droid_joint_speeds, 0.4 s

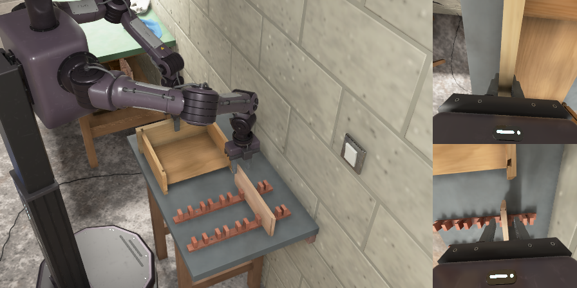R joints 94 56 -125 85 -59 5 -138, 484 -379 116, -1 0 -100, 98 -22 -1, 40. L joints 86 2 -120 79 -59 1 -24, 447 -20 83, 0 0 -100, -22 -97 0, 22. Torso joints 846. Base. Camera -291 -1264 1286, 45 59 -67, 80 -60 0

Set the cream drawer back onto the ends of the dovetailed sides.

[-0.41, -0.21, -0.01, -0.34, 0.34, 0.00, -0.04, 0.64, -0.02, -0.01, -0.01, -0.02, 0.02, -0.01, -0.01, 1.00, 0.010, 0.000, 0.000, 0.000]
